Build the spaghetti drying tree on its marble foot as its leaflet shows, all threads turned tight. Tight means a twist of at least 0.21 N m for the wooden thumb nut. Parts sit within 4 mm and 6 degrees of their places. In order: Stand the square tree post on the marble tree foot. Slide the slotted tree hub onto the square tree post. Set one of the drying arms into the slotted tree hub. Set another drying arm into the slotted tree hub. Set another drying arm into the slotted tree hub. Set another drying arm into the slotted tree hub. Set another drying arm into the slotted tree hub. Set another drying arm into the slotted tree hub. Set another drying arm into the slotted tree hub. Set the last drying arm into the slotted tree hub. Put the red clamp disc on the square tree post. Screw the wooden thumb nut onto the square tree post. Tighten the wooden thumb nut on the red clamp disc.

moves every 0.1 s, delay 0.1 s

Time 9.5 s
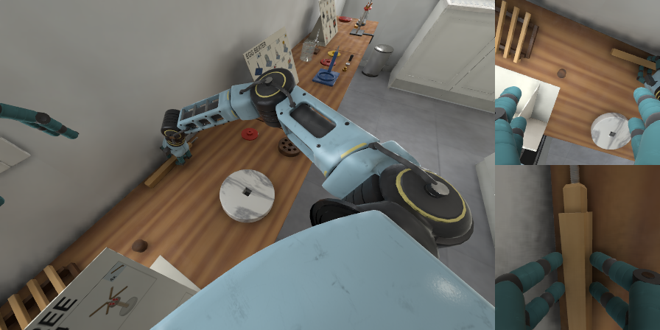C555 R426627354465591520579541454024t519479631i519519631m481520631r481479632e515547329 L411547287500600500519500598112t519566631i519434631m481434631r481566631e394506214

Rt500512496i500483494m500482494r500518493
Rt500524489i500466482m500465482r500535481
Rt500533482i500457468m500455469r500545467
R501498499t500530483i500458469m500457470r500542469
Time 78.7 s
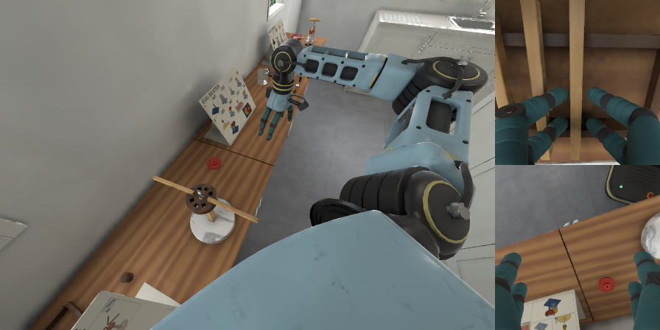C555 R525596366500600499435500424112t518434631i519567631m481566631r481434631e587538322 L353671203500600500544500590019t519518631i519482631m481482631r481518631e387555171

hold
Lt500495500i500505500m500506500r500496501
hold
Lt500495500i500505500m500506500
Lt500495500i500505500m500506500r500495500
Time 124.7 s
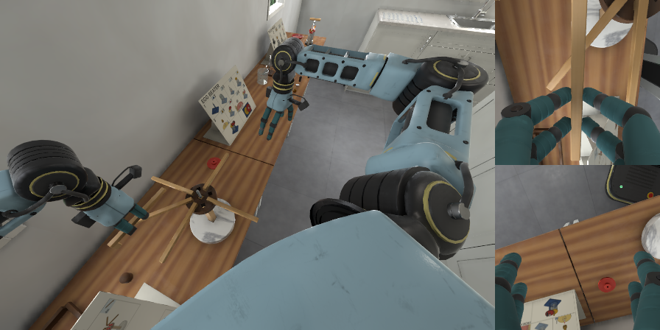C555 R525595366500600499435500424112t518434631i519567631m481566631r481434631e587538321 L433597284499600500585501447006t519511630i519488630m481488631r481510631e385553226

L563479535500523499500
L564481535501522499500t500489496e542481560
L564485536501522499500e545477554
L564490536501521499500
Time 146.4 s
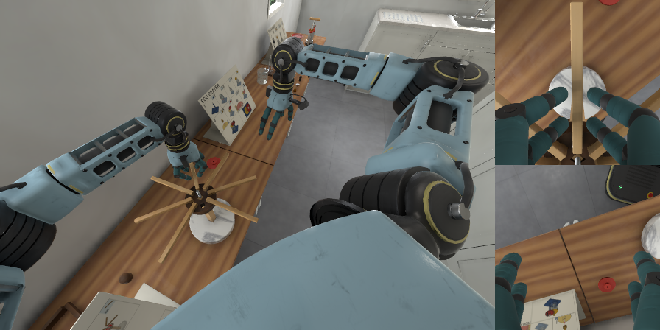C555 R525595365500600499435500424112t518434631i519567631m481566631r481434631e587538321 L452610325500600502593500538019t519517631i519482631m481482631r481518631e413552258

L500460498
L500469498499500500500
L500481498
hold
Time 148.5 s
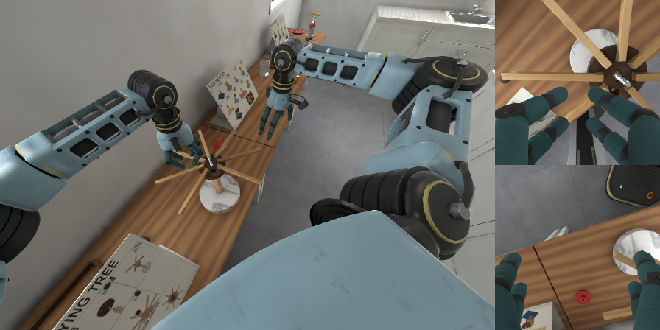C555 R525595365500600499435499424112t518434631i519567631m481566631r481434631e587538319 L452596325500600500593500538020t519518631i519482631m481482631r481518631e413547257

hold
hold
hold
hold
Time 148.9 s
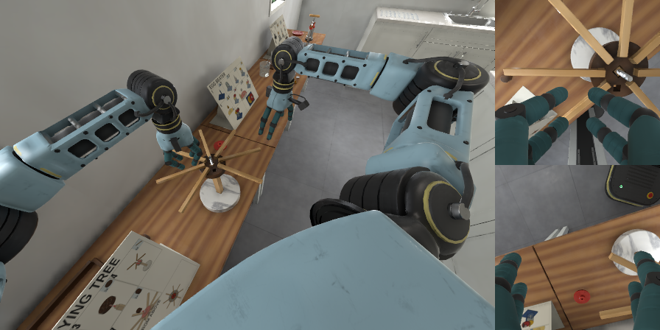C555 R525595366500600499435500424112t518434631i519567631m481566631r481434631e587538321 L452596325500600500593500538020t519518631i519482631m481482631r481518631e413547259

hold
hold
L488503490500499500500
L476508484500498500500
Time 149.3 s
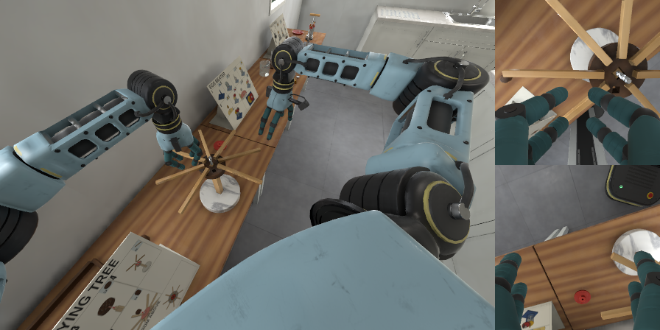C555 R525595365500600499435500424112t518434631i519567631m481566631r481434631e587538321 L452596325500600500593500538020t519518631i519482631m481482631r481518631e412547258

L464514477500497500500
L457516473500496500500
L450519467500495500500
L446520463500494500500
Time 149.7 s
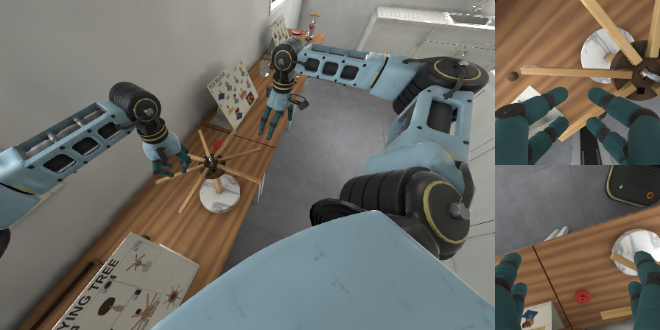C555 R525595365500600499435499424112t518434631i519567631m481566631r481434631e587538321 L440600318500600501591500541020t519518631i519482631m481482631r481518631e400550249

L444522459499493500500
L443523457499492500500
L443523456499491500500
L443523455499491500500
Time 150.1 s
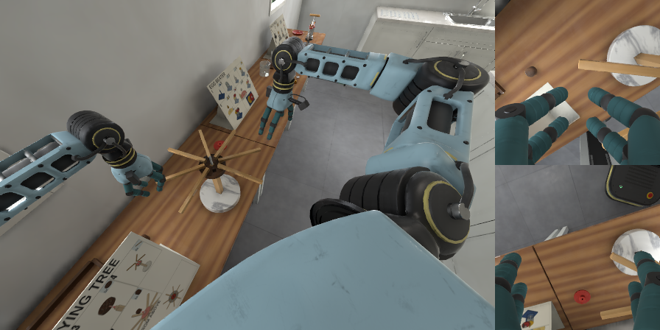C555 R525595365500600499435499424112t518434631i519567631m481566631r481434631e587538321 L421608304500600501587500549020t519518631i519482631m481482631r481518631e388553232

L445523454499491500500
L446524453499491500500
L447524451500491500500
L448524450500491500500
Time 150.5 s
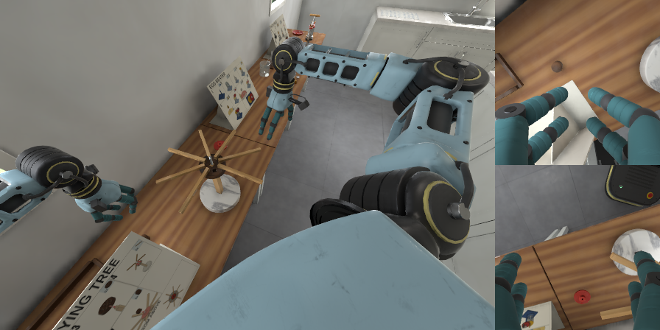C555 R525595365500600499435499424112t518434631i519567631m481566631r481434631e587538321 L402617289500600501581500558020t519518631i519482631m481482631r481518631e381555212

L449523449500490500500
L450523449499490500500
L451523447499490500500
L453523446499490501500
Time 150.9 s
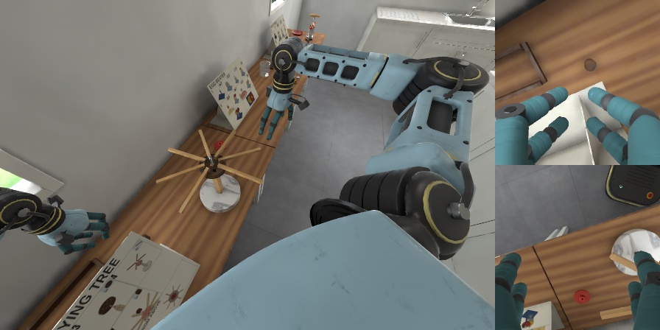C555 R525595366500600499435499424112t518434631i519567631m481566631r481434631e587538321 L385625272501600501574499567020t519518631i519482631m481482631r481518631e380555194

L454523445500490501500
L455523445500490501500
L456524444500491500500
L457523443500491500500
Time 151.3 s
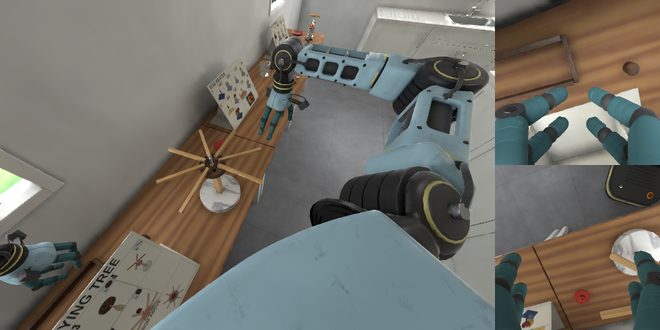C555 R525595366500600499435499424112t518434631i519567631m481566631r481434631e587538321 L369633253500600501566499576020t519518631i519482631m481482631r481518631e383554180

L459523442500491500500
L460523441500491501500
L461523440500491501500
L462523439499492501500
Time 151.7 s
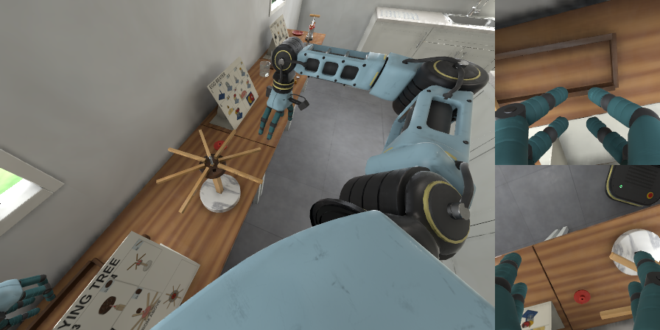C555 R525595366500600499435500424112t518434631i519567631m481566631r481434631e587538321 L354642233501600501557499582020t519518631i519482631m481482631r481518631e386552171

L464522439499492501500
L466522439500493501500
L470520443500494501500
L473518448500495501500
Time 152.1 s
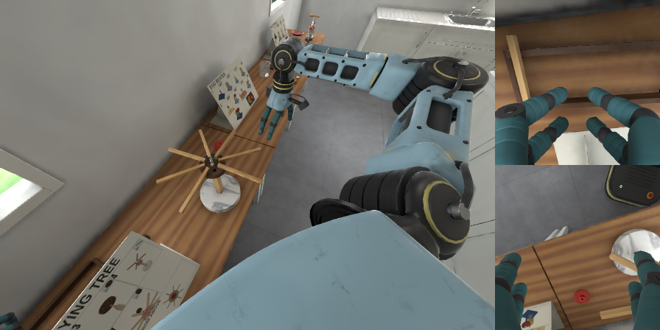C555 R525595366500600499435500424112t518434631i519567631m481566631r481434631e587538321 L342650213501600501549499587020t519518631i519482631m481482631r481518631e388551169

L477515455500496501500
L481513461500496501500
L488508475
hold
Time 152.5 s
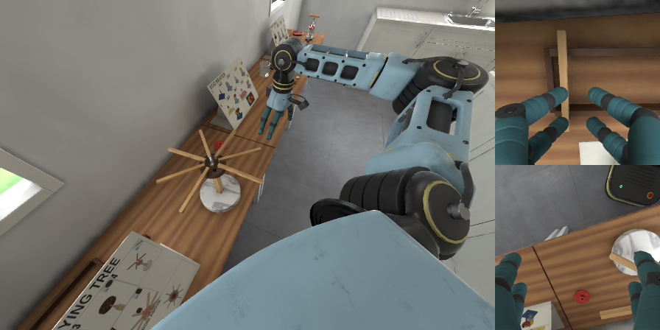C555 R525595366500600499435500424112t518434631i519567631m481566631r481434631e587538322 L334655197500600501545499589020t519518631i519482631m481482631r481518631e388553169

L500500496
hold
hold
hold
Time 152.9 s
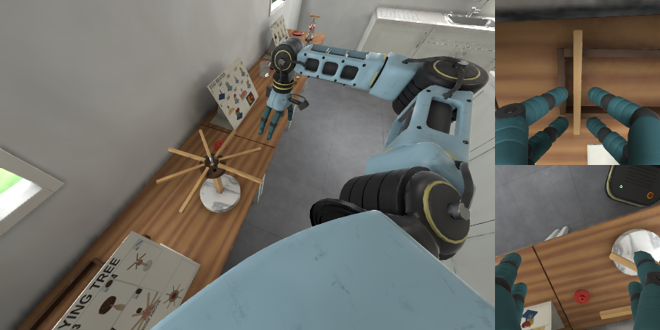C555 R525595366500600499435500424112t518434631i519567631m481566631r481434631e587538322 L333656196500600501544499590020t519518631i519482631m481482631r481518631e388553169

hold
L501500501
L502500502
hold
L502499500
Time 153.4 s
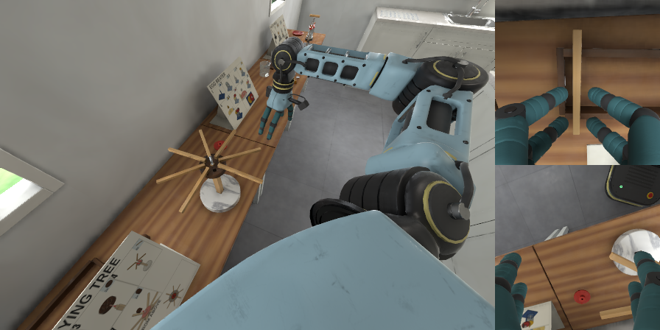C555 R525595366500600499435500424112t518434631i519567631m481566631r481434631e587538322 L333656196500600501544499590020t519518631i519482631m481482631r481518631e388553169

hold
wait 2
L505506497
L508514495
L510525494499500500500
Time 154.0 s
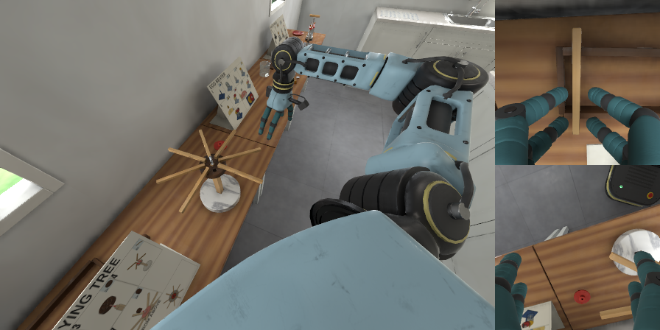C555 R525595366500600499435500424112t518434631i519567631m481566631r481434631e587538322 L334658195500600501544500590020t519518631i519482631m481482631r481518631e388553169

L509531494
L507531495e495516515
L504527497e496514515
L502517499
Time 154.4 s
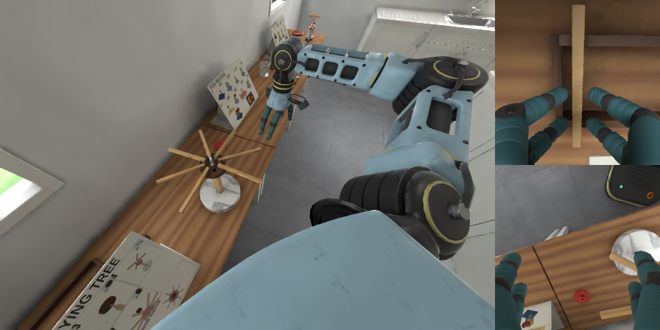C555 R525595366500600499435500424112t518434631i519567631m481566631r481434631e587538322 L337668194500600500544500590020t519518631i519482631m481482631r481518631e386558174

hold
hold
hold
Lt500496500i500505500m500505500r500495500
hold
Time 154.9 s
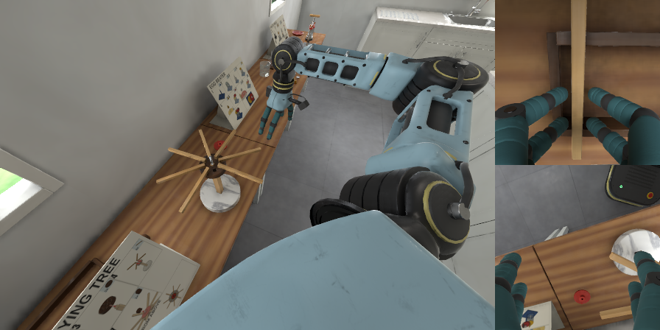C555 R525595366500600499435500424112t518434631i519567631m481566631r481434631e587538322 L337670194500600500544500590020t519518631i519482631m481482631r481518631e386559175

Li500505500
Lt500496500i500505500m500505500r500495500
Lt500496500i500505500m500505500r500495500
Li500501500m500500501r500501500
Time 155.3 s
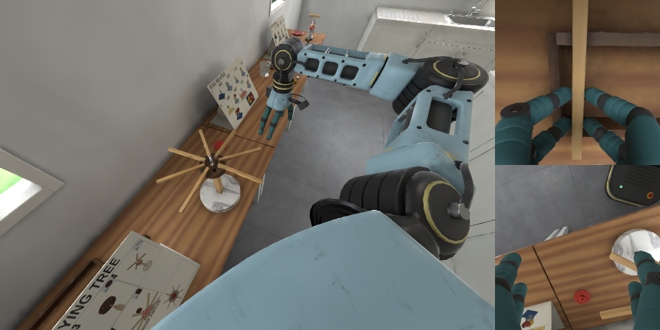C555 R525595366500600499435500424112t518434631i519567631m481566631r481434631e587538322 L337670194500600500544500590009t519513631i519488631m481487631r481513631e386559175

Lt500497499i500507497m500507497r500493497
Lt500493496i500514493m500514493r500486493
L500498499t500489494i500520489m500520489r500480490
L500489499i500519491m500518491r500481491
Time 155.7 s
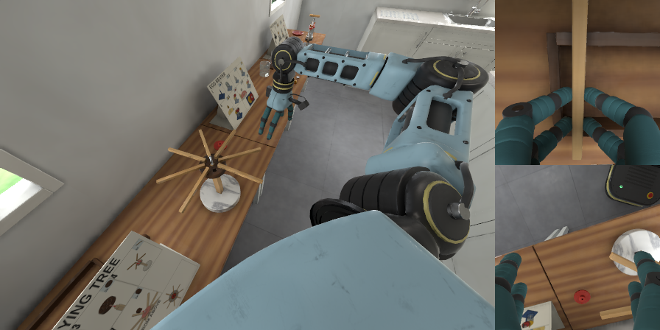C555 R525595366500600499435500424112t518434631i519567631m481566631r481434631e587538322 L337670194500600500544500590007t519512630i519489630m481489631r481512631e386559175

L501477500
L503464502500499500500t500490496i500517492
L506455507500497500500
L514451519500492499500
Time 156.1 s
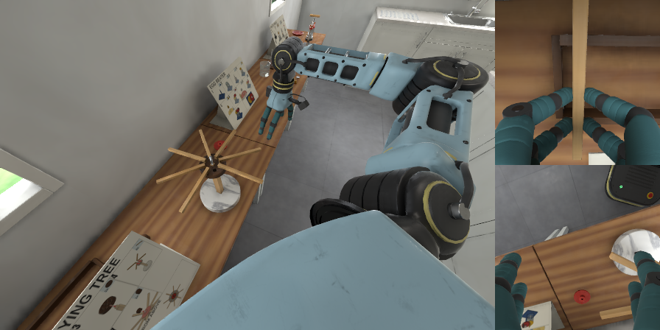C555 R525595366500600499435500424112t518434631i519567631m481566631r481434631e587538322 L337660195500600500543500590007t519512630i519490630m481489630r481512630e388553169

L522450533500487499500
L529452544500482499500
L532454550500480500500
L534457552500478500500
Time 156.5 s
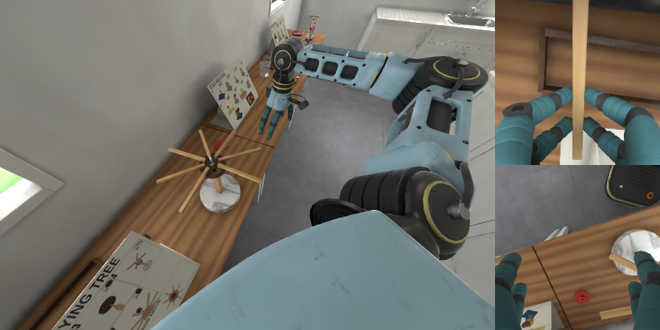C555 R525595366500600499435500424112t518434631i519567631m481566631r481434631e587538322 L346644208500600500526500597007t519512630i519490630m481489630r481512630e391547162

L535459553500477499500
L535460554500476499500
L536461554500475499500
L536462555500473499500
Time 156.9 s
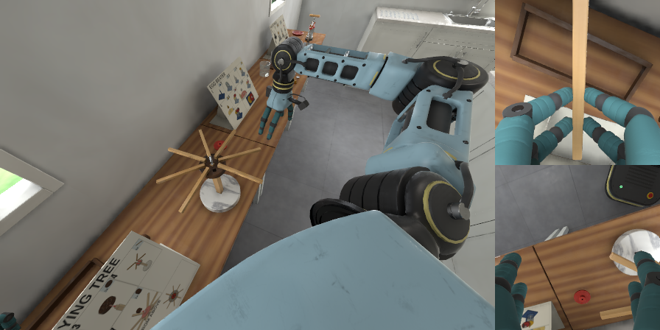C555 R525595366500600499435500424112t518434631i519567631m481566631r481434631e587538322 L357630226499600500498500600007t519512630i519490630m481489630r481512630e390546163

L537463555500472499500
L539464555501472499500
L541465554501472499500
L543467552500471499500e484506537
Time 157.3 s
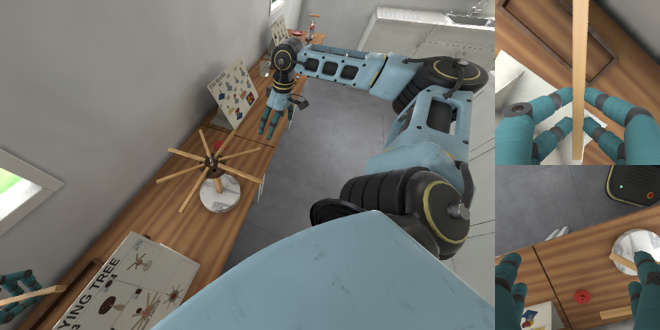C555 R525595366500600499435500424112t518434631i519567631m481566631r481434631e587538321 L370617245500600500466500594007t519512630i519490630m481489630r481512630e386549171

L545469551500470499500
L547471550500470500500
L549473549500470500500
L552475548500470500500
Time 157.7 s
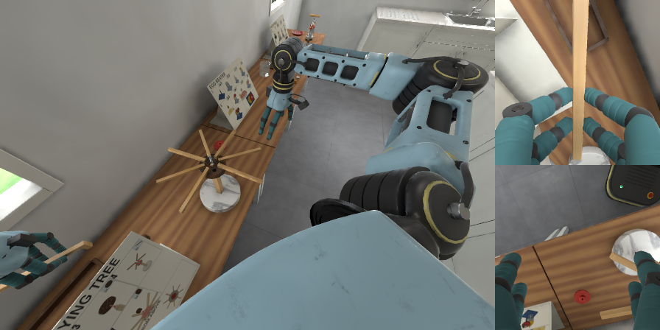C555 R525595366500600499435500424112t518434631i519567631m481566631r481434631e587538321 L385607263500600500435500576007t519512630i519490630m481489630r481512630e381551187

L554477547501470499500
L557480545501470499500
L559483542501470499500
L562486540500471500500
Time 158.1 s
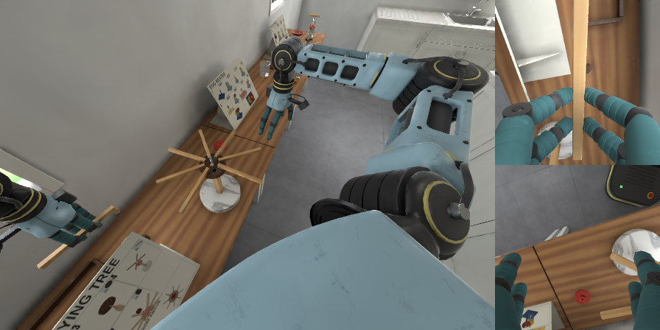C555 R525595366500600499435500424112t518434631i519567631m481566631r481434631e587538321 L404600279500600500413500549007t519512630i519490630m481489630r481512630e380552207

L563490538500471500500e514500562
L565493535501472500500e519498561
L566495533501473499500
L568497531501474499500
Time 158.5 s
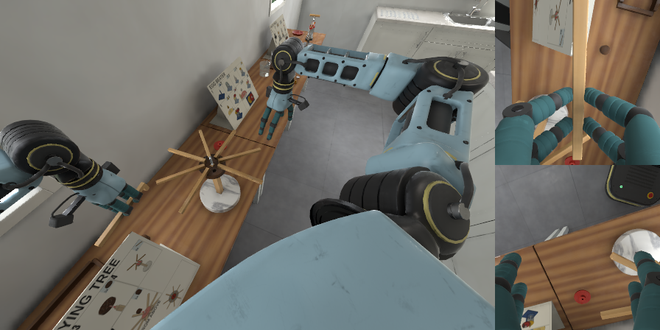C555 R525595365500600499435500424112t518434631i519567631m481566631r481434631e587538321 L426597292499600500401499517007t519512630i519490630m481489630r481512630e386552228

L568499530501474499500
L568501529501475499500
L568502529501477499500
L567504529501478499500
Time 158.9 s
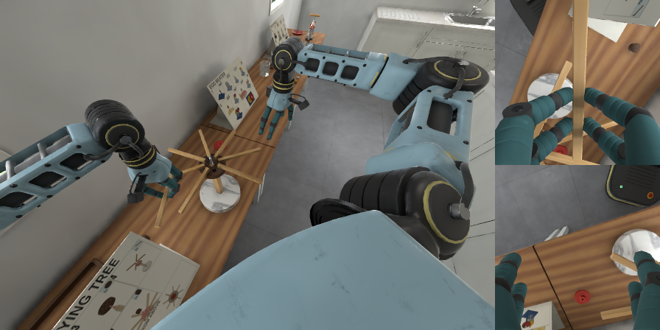C555 R525595365500600499435500424112t518434631i519567631m481566631r481434631e587538321 L450597303500600499401499487007t519512630i519490630m481489630r481512630e399552247

L566506528501480500500
L560510525501483500500
L551514521502486499500
L533520514502490499500
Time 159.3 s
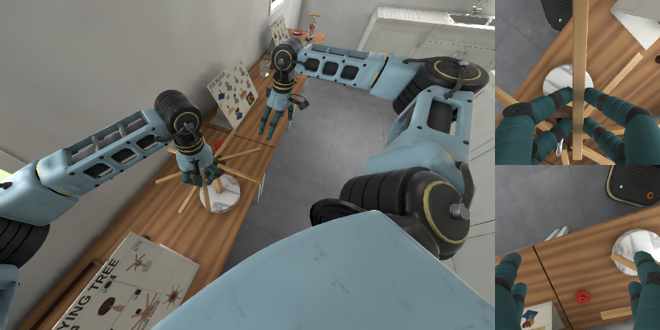C555 R525595365500600499435500424112t518434631i519567631m481566631r481434631e586538321 L471600313499600499406499466007t519512630i519490630m481489630r481512630e416552260

L517523506
L505518502
hold
hold
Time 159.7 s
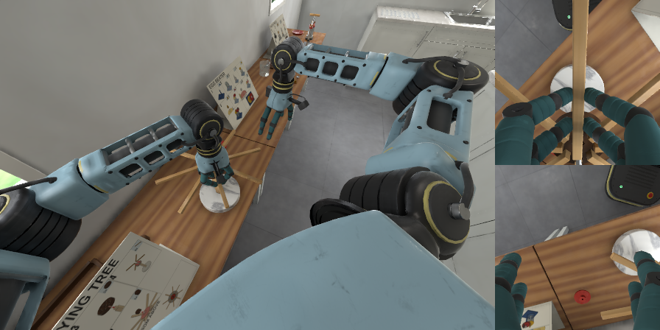C555 R524595365500600499435500424112t518434631i519567631m481566631r481434631e587538321 L476606315500600500408500462007t519512630i519490630m481489630r481512630e420555262

hold
hold
hold
hold
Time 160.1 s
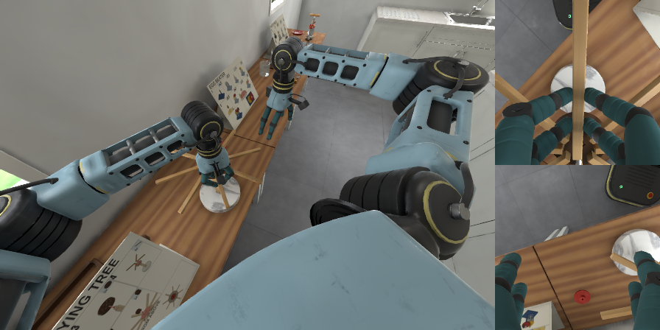C555 R525595365500600499435499424112t518434631i519567631m481566631r481434631e587538321 L476606315500600500408500462007t519512630i519490630m481489630r481512630e420555262

L498499497
hold
L498500497
hold
hold
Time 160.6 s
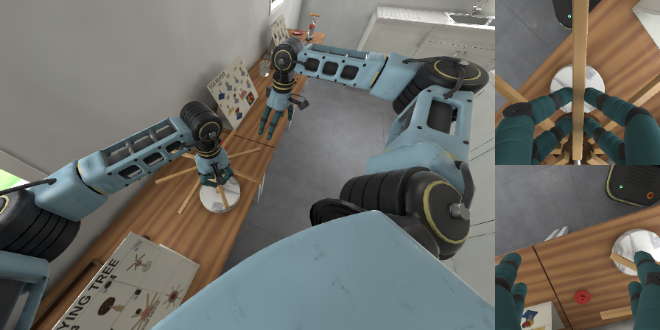C555 R525595365500600499435500424112t518434631i519567631m481566631r481434631e587538321 L475606315500600500408500462007t519512630i519490630m481489630r481512630e420555262

hold
L500499499500499500500
L500499500499499500500
L500500501498498500500
L500502500
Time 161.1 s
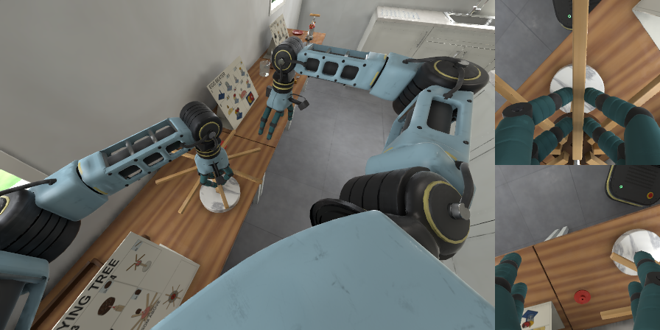C555 R525595365500600499435500424112t518434631i519567631m481566631r481434631e587538321 L475606315500600500408500461007t519512630i519490630m481489630r481512630e420555262

L500505499
L500506498
L500506499
L499506499
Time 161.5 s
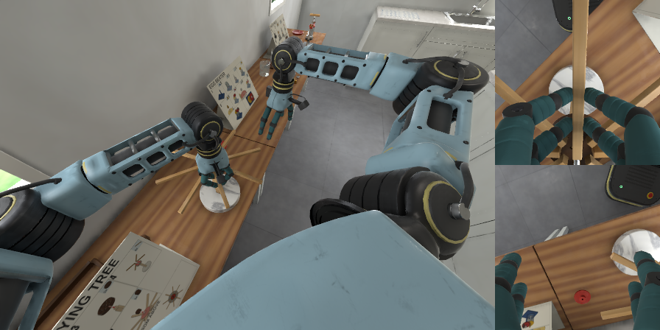C555 R525595365500600499435500424112t518434631i519567631m481566631r481434631e587538321 L475608315500600498408499460007t519512630i519490630m481489630r481512630e421556262

L500506499
L499506498
L500506498
L499506498
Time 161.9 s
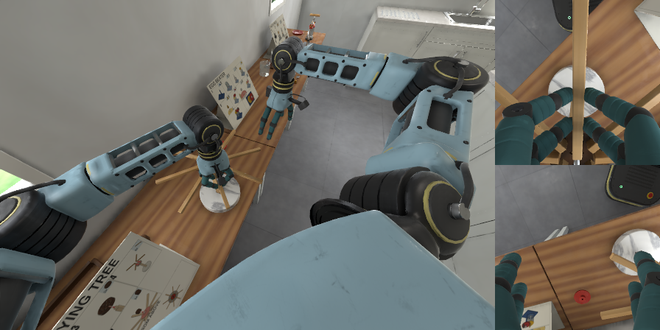C555 R525595365500600499435500424112t518434631i519567631m481566631r481434631e587538321 L475610315500600498408499460007t519512630i519490630m481489630r481512630e421557262

L500506498
L500506498
L500506498
L499506499
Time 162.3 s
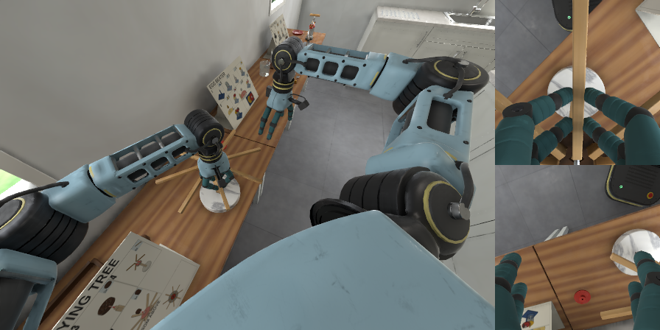C555 R525595365500600499435500424112t518434631i519567631m481566631r481434631e587538321 L475613315500600498408499460007t519512630i519490630m481489630r481512630e421558262

L499505499
L499504499
hold
hold
